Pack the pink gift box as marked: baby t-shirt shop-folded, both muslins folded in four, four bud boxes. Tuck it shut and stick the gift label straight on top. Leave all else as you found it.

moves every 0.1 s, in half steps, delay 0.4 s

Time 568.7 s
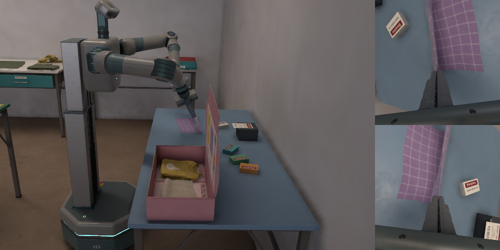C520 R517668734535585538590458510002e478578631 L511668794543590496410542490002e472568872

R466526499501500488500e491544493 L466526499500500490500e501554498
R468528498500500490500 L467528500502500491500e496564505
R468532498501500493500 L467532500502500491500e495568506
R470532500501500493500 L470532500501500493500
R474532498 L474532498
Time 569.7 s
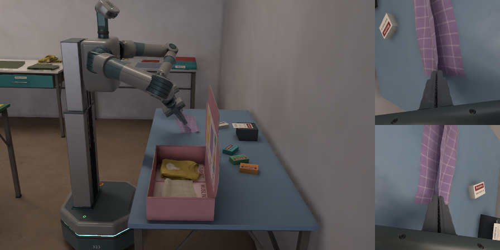C520 R505680733548578540583445510002e473597627 L498680793556583497417555490002e472589872

hold
L499498502
hold
hold
R497500500 L497500500
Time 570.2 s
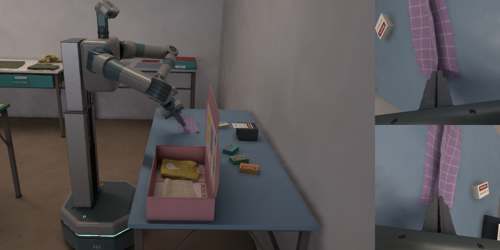C520 R504682733548578540583445510002e472601626 L496683793556583498417556491002e472593871

R494502501501498498500 L494502501
R493506499 L490506500
R490510500 L487510497500498497500
R488516499 L484516498
R486520499498498499500 L481520498
R486520499 L483520499500498500500
R488516499 L486516499e503512492
R490512500 L488514499
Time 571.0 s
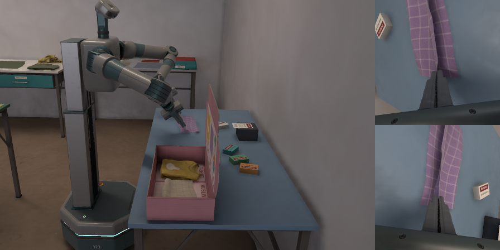C520 R503683733548578541582444510002e472602626 L495684793556583498418556490002e472594871

R493510499
L494504501
L497500500
hold
hold
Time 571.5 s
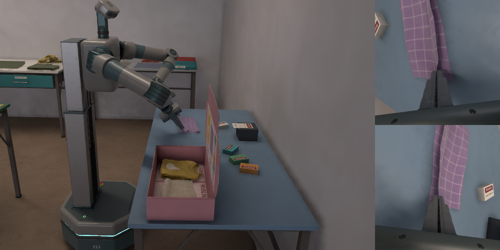C520 R501687733548578541582444511002e471605626 L493688793557582498418556489002e472599870

hold
R500494500 L500496500
R503492500e507484501 L502492501
R510486500502498501500e507476501 L506486499500498500500
R514480501500496503500 L510480500500496503500
R522474502 L514474501
R526472502499496504500 L517472501499496504500
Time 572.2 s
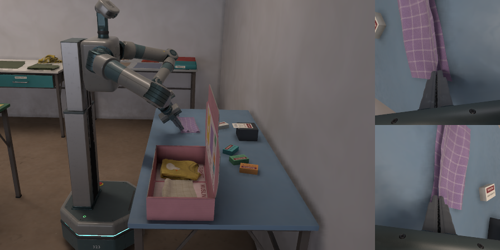C520 R500688733548578541582444511002e471606626 L492688793557582498418556489002e472599869

R528472504499498504500 L520472503499496504500
R528470504498498506500 L523472503498496506500
R529472502498498506500 L526472502499498507500
R532472502498498509500 L526472502498498509500
R532472502500498510500 L524472501498498509500e501456506
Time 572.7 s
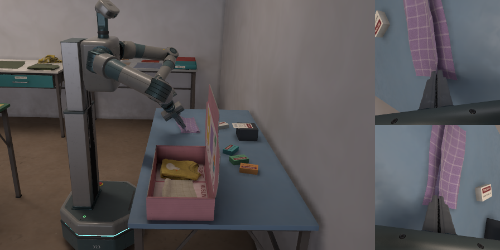C520 R504685733545579542583445513002e472600626 L495685793555583499417555488002e473595870

R532474502499498512500 L526472502497498510500
R529474502497498513500e520438523 L527474501499498512500
R530476503497498513500e522436527 L529476502497498513500
R530476503497498513500 L529476502499498514500
R532478502496498515500 L529478502498500516500
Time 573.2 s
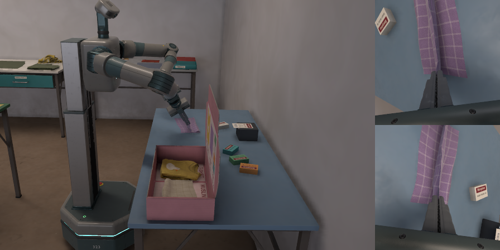C520 R510679734540581542586450514002e475591628 L500679794551586500415550485002e473588871

R532476502495498516500 L529478502498500516500
R532478502497500518500 L530480503497500518500
R533480503497500518500 L530482503497498518500
R534482501497500518500 L533480503495498519500e502470494
R534484501495500519500 L533482503495500519500e503472492
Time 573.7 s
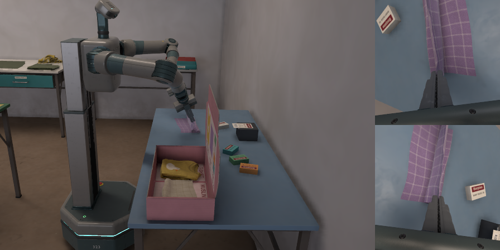C520 R517675735532586541590459517002e479579633 L506675794542591499410541484002e473579872

R534484501497500520500 L534484501495500519500e506474489
R533486503497500520500 L533486503497500520500
R533486503497500520500 L533488503497500520500
R533488503497500520500 L534486501497500520500
R532490502496500522500 L534488501496500522500
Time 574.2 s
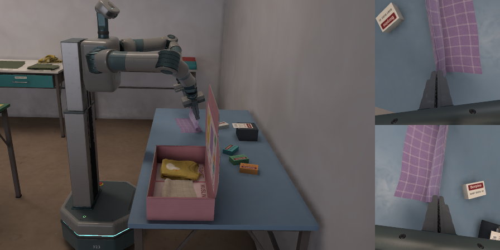C520 R524671735520590538594471518002e482569640 L513671795530595497406529482002e472573872

R533490503496500522500 L534490501496500522500
R533490503497500520500 L534492501497500520500
R530496503497502518500 L534496501497500518500
R529500502497502513500 L532500502497500513500
R514502501498502503500e509506525 L516502502498500503500
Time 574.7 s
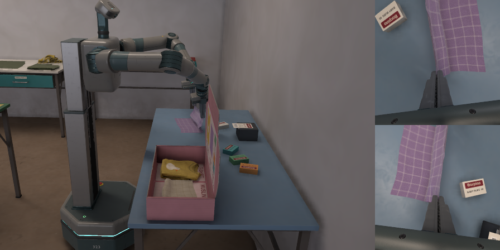C520 R532669736506593536597486519002e485571646 L521669795515599494403514482002e474570870

R497500500501500493500 L497498500501500493500
R481494498502500484500 L478494498502500484500
R468490495503500480500 L470490497506500479500
R464492495504500478500 L462492496504500478500e489484514
R462494496504498478500 L462494496504500478500
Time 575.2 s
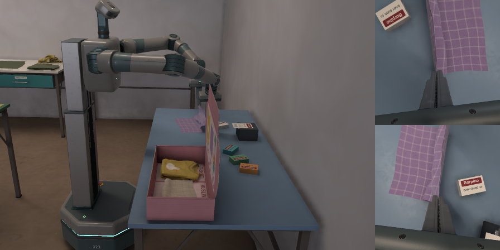C520 R538669736495594534598498518002e488575653 L528669796503600491402502482002e477572866

R464498497504498478500 L462500496504500478500
R464502497506498479500 L461504498504498478500
R461504498505498481500 L461506498503498480500
R461506495505500481500 L460506497503498480500
R460508497505500481500e488510473 L461506495505500481500
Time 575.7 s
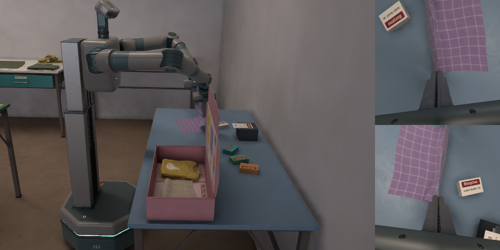C520 R533668736508593536597485518002e485569647 L522668795517598494403516482002e474569869

R461510498505500481500e487536467 L461510495505500481500
R464512497503498482500e485548461 L462510496505500481500
R464512497503498482500e485552463 L464512497503498482500
R467514497503498480500e486552469 L464514497503498482500
R467514500505498481500 L464516497503498482500
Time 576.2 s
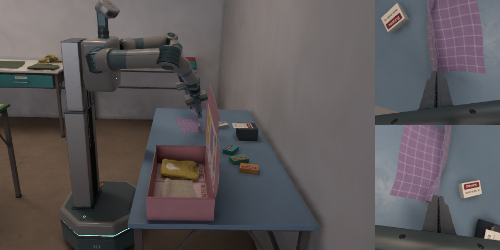C520 R526669735521590539594470518002e483565641 L515669795532595497406530482002e472570872

R468518498503500482500 L465518496503500482500
R468518498503500482500 L465520496503500482500
R470520497504500485500 L467522497502500484500e509538485
R470522497504498485500 L467524497504498485500
R471524498503498487500 L470526497501498488500
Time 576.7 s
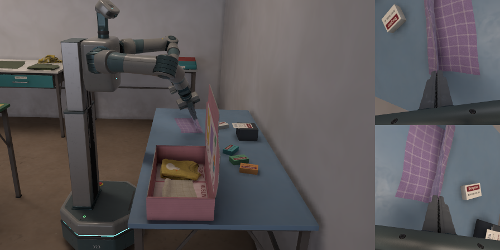C520 R519672735532585541589458518002e479575633 L508672794543590500411543482002e473576872

R471528498 L470528497502498491500
R473530499501500493500 L471530498501500493500
R476532499502500494500 L473530499502500494500
R476532499 L473532499
R474534498501500496500e490540497 L474534498
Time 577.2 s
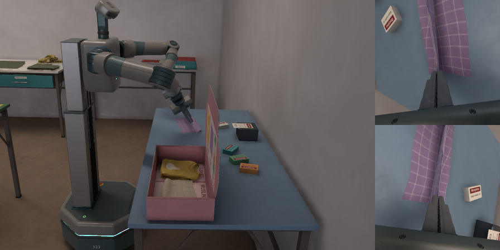C520 R513677734541580544584448517002e476587628 L501677793553585502417552483002e475584869

R476532499e494530501 L476532499500500497500
R478528498e494526501 L478528498
R483522499e492526497 L483520499
R487514500e491526495 L488514499
R493508499e494518498 L493508499
